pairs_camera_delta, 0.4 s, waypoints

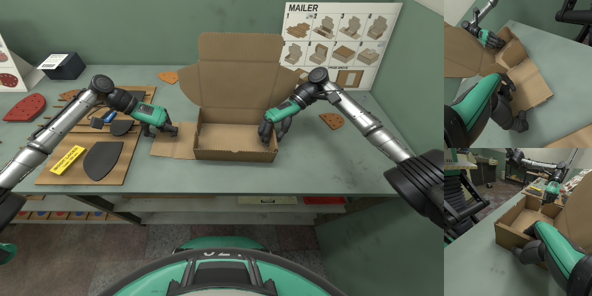R 164 -18 555, -9 87 49, -99 -1 -15, 2, tips 20 43 123, 16 60 125, 3 59 124, -12 56 121, -29 56 109. L -203 -38 592, 8 55 83, -100 0 9, 32, tips 17 -13 108, 16 -78 108, 6 -43 75, -10 -40 66, -22 -39 60. Base. Head 0 50. Camera 479, 0 -55 -83

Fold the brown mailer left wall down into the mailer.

R: position x=+3 y=+11 z=+13 rotation rx=-3.9 ry=+1.2 rz=+0.7 grip=-2 thumb thumb_x=+1 thumb_y=+33 thumb_z=-20 index index_x=+4 index_y=-22 index_z=-9 middle middle_x=+1 middle_y=-8 middle_z=-4 ring ring_x=+0 ring_y=-3 ring_z=-1 little little_x=+1 little_y=+0 little_z=+0 | L: position x=+8 y=-5 z=-6 rotation rx=-0.4 ry=+0.3 rz=+0.0 grip=-17 thumb thumb_x=-2 thumb_y=-7 thumb_z=-4 index index_x=+0 index_y=+0 index_z=+1 middle middle_x=+0 middle_y=+0 middle_z=+0 ring ring_x=+0 ring_y=+1 ring_z=+0 little little_x=+1 little_y=+0 little_z=+0 | head pan=-0.1 tilt=+0.0
